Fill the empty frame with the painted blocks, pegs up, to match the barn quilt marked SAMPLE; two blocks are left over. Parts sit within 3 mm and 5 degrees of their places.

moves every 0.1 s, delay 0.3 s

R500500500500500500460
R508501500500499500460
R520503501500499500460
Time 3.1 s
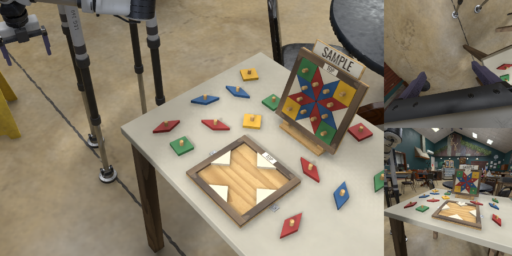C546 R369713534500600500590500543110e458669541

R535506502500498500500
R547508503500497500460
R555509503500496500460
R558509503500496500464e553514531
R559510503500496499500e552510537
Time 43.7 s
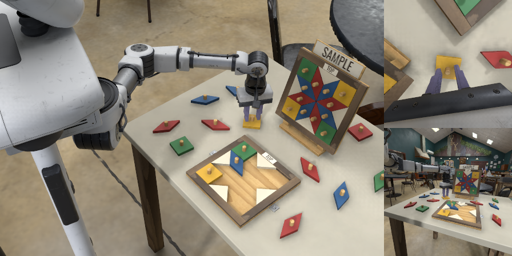C546 R544776532500600500402500482030e454714532

R500500500
hold
hold
hold
R500498500
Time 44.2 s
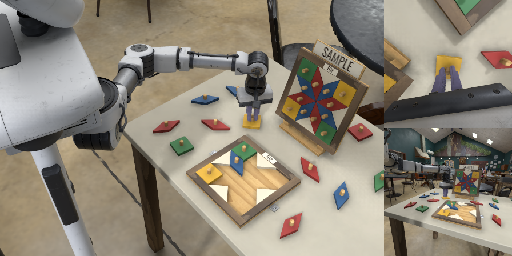C546 R544776532500600501402500482012e454714532

R500488500e498490502
R500477498500501500500
R502467490500505500500
R504465478500511500500
R507475463500515500500
R508488452500516500500e516492497
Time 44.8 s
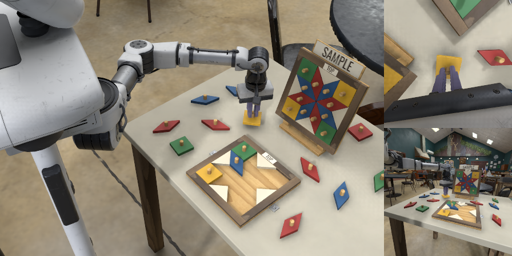C546 R544770531500600501402500483011e454710532

R510497446499516500500
R510499445500516500500
R510501445500516501500e525502492
R510500445500516501500e529499490
R510500445499517500500e529498489
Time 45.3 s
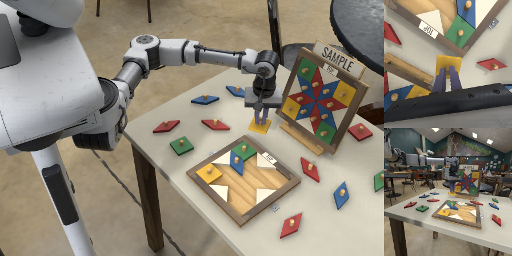C546 R549761510501600500400500509011e460706532

R510501446499517500500
R509502447500516500500
R509505450500515500500
R507510461500511500500e522504487
R505514475500507500500
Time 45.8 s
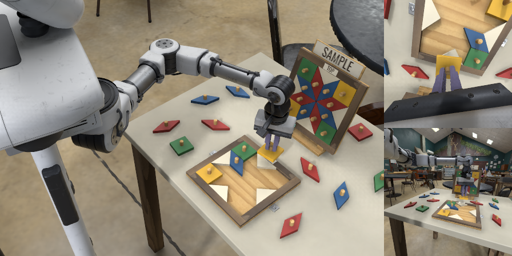C546 R555762482500600500407500538011e474706526

R502512488
R501509496
R500506500
R500504500
hold
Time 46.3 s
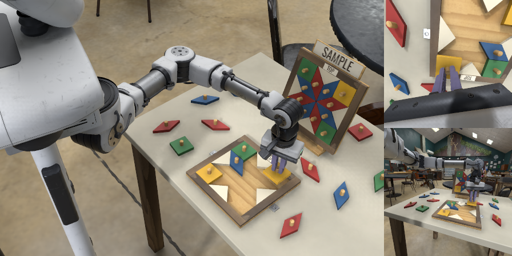C546 R558767467500600501414499551011e485708520

hold
hold
R500504501498500501500
R500508501497500501500
R500509501498500501500
R501508500
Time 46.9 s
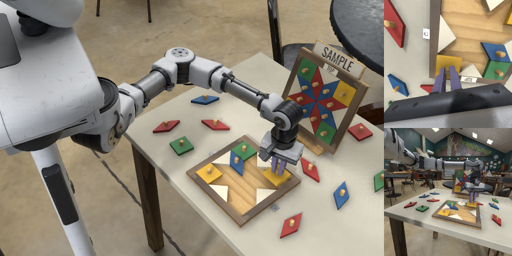C546 R558768467500600501414500551011e485709520

R500508500
R500509500
R502507500
R503505499
hold
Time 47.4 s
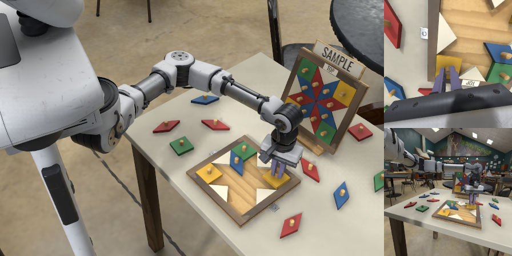C546 R558773468499600498414500551011e485712520

R502502500
hold
hold
R501502500499500500519
hold
hold
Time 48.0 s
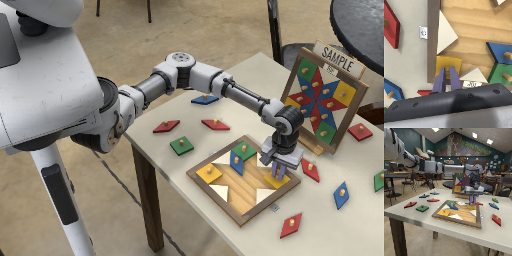C546 R558774467498600499414499551011e485713519

hold
hold
hold
R500497501
R500489501e500491502
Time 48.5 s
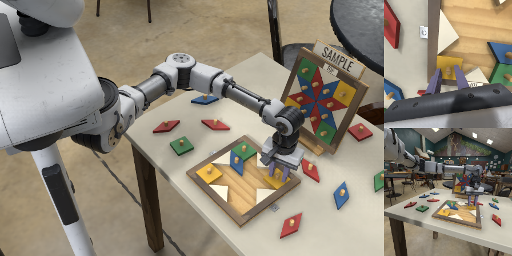C546 R559775467498600498414500551030e485714519

R496480502
R483477508
R468480516501501500500
R458488522
R453495524500501500500e451496523
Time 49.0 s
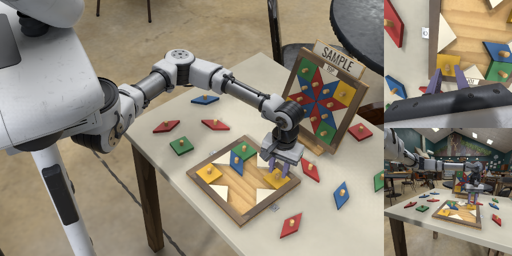C546 R557769468498600498414500551030e485711520

R452500524500501500500
R452500525500502500500
R452500525
R452500525501501500500e443498510
R452501524501501500500e443494506
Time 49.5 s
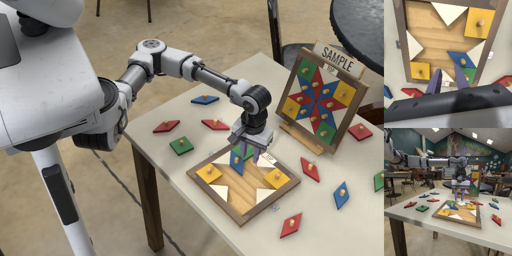C546 R535765479500600499415500552030e464708530

R452501524
R452501525500502501500
R452501525
R453503525501501500500
R455504524501501500500
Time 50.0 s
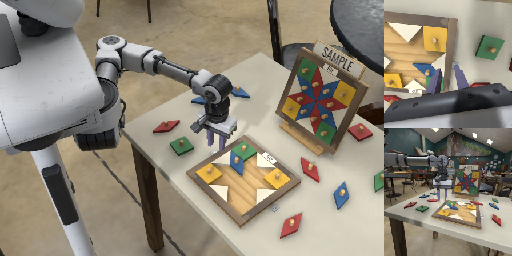C546 R510765491500600500416501554030e434708534

R462505520e449494484
R470506515
R483507508
R494507503500501500500
R500505501
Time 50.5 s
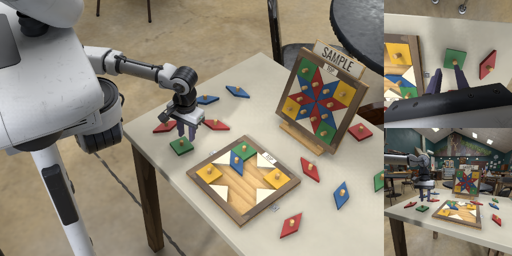C546 R488767502501600500417500556030e402707527

R500503501
R500501500
hold
hold
R500506500
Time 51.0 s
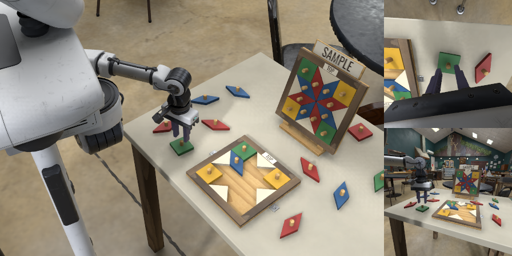C546 R485769503500600500418500557030e397707524

R500512500
R499515501
R499513501
R499509500
R500505500
R500503500
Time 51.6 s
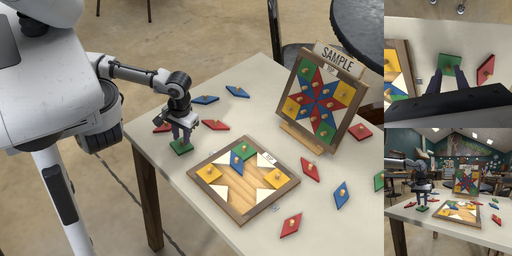C546 R485773503500600500418500557030e397709524

hold
hold
R500499500500499500470
hold
R500500500500500500500
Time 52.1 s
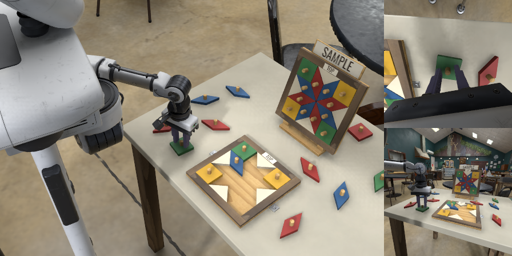C546 R484776503500600500418500557030e396711523

hold
hold
hold
R500498500
R500490500
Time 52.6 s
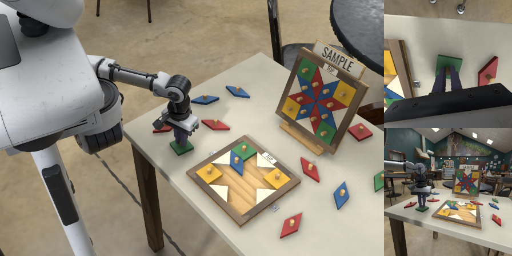C546 R484776503500600500417500556012e396711523

R501479499
R506468492500499500500
R512465484e520483511
R521474472500498501500
R528487463500498501500
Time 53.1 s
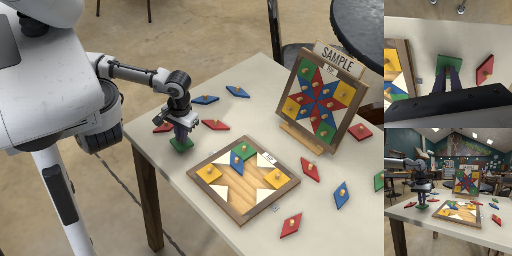C546 R485770503500600500417500556011e396709524

R531496457500497500500
R532499457
R532500457499497500500
R532500457499497500500e568503502
R531501456e566501498
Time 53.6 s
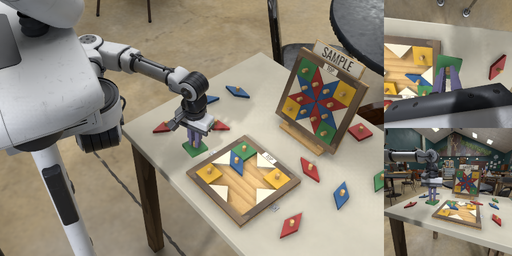C546 R498761487500600501415499553011e417705532

R531500457500498499500
R532500457500497499500
R532500457500497500500
R531502458500498500500
R529505461499498499500e550502478
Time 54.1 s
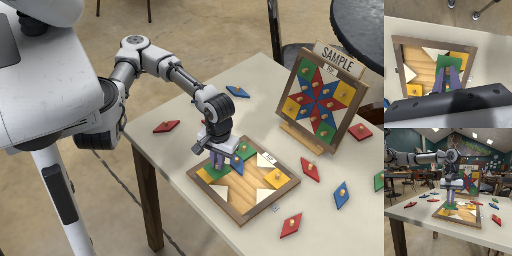C546 R514761465500600501413500549011e452707533

R522510470499498499500
R515513480
R507512491
R502509497
R500506500
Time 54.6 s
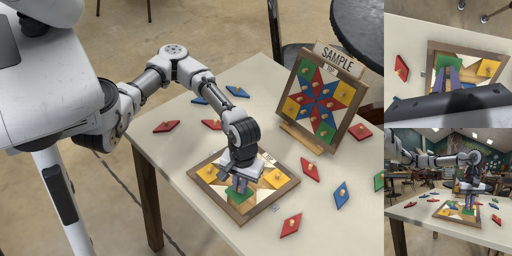C546 R529764446500600500411500545011e480709523

hold
hold
hold
R500505500
R501510500
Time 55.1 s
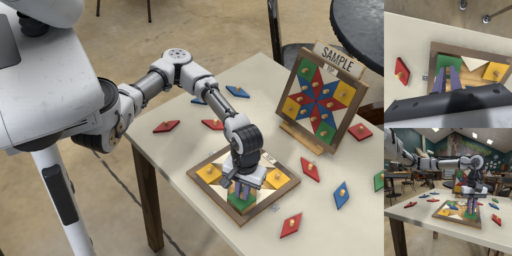C546 R530768445500600500411500545011e483711522

R501512500
R500509499
R500508500
R500508500
R500507499
R499505497
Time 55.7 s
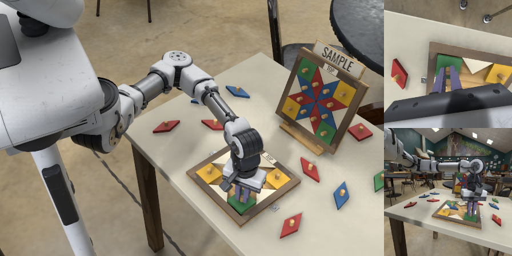C546 R530772445500600500411500545011e482713521

hold
R500503498
hold
hold
R500503499500500500519
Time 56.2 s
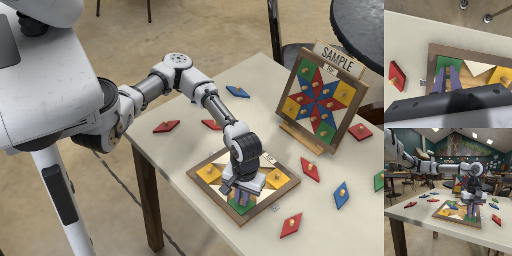C546 R530774444500600500411500545011e483715521

hold
hold
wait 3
R500493500
R499483501e501489501
R498477512500499500500e492486507
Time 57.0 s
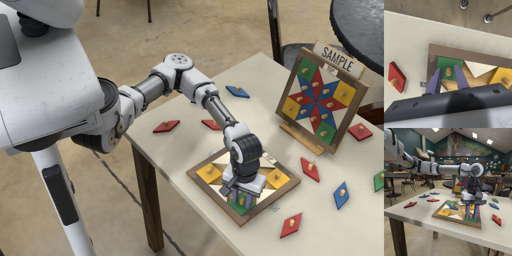C546 R530775444500600500411500546030e483715521

R495478530500498500500e475486516
R492485544500498500500e460490522
R490492552500498500500e451492523
R490497554500497500500e449494520
R490500555500497500500e450496515
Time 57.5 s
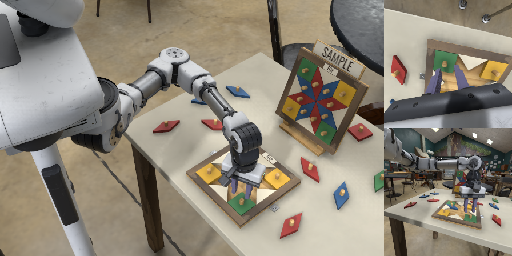C546 R529767449500600500410500544030e479711524

R490500555e451495512
R490500555500498500500
R490500555501497500500
R490500554501497500500
R490500555e465494501
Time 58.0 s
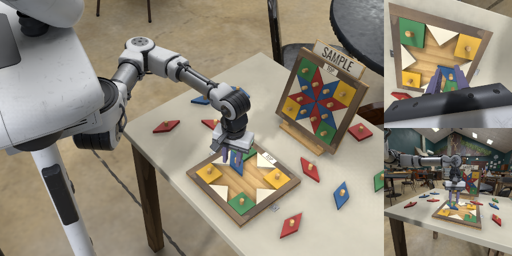C546 R523765476501600500409501541030e452708533

R490500555500498500500e467493500
R490501554500497500500
R491503553500497500500
R492505549501498500500
R493506541501498500500e488500498
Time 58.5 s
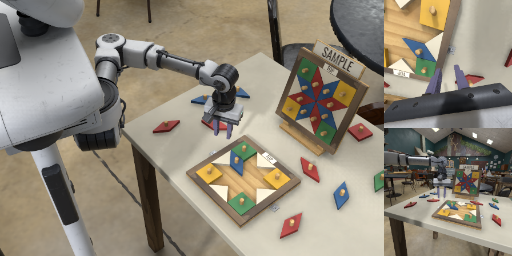C546 R517765505500600500407500537030e432706534

R495507527e492499499
R497507513
R499506503
R500504500
hold
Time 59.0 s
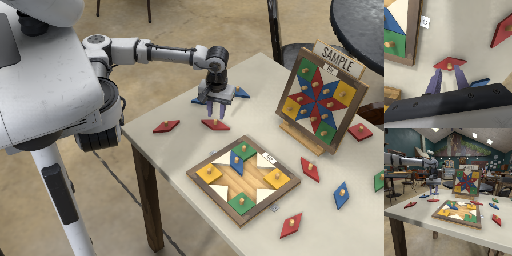C546 R513767527500600500406500533030e423706533

hold
hold
R500507500
R501514500
R501517500
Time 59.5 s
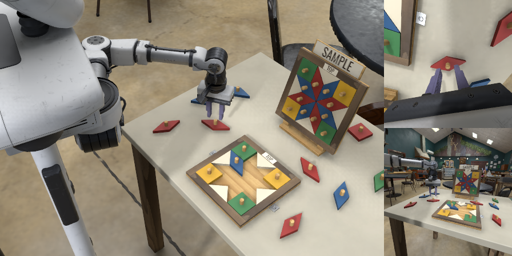C546 R512769528500600500406500533030e422707533

R500514500
R500510500
R500506500
hold
hold
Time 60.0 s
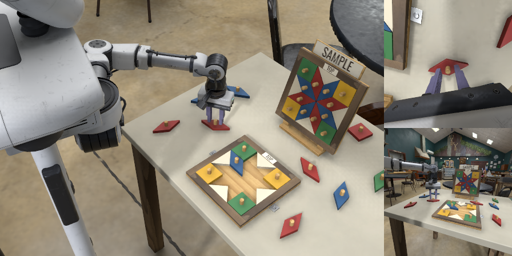C546 R513776528500600500406500533030e423710532

R500500500500500500470
hold
hold
hold
hold
hold
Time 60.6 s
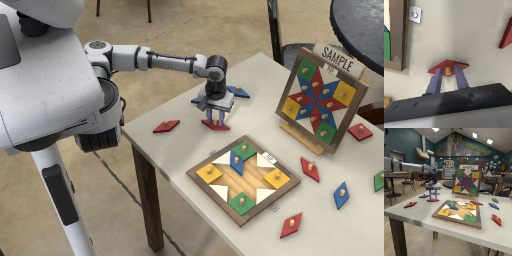C546 R513777528500600500406500533024e423711532

R500498500
R500489500
R500478498e500485502
R501468491500501500500
R502464481
R504473466499502501500
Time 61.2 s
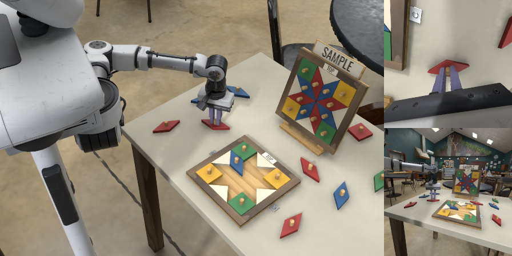C546 R513775528500600500406500533011e423710532

R506486454499503501500
R507496447500503500500e521500502
R507499446500503500500e524500502
R506500446e529499501
R506501447499502500500
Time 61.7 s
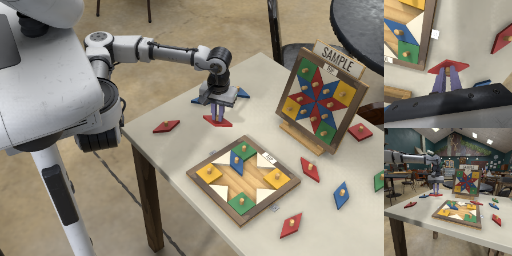C546 R515762515500600500407500536011e426704534

R506502448500503500500
R506505451499503500500
R505510462
R503514475500501500500
R501513488500501500500e510504498
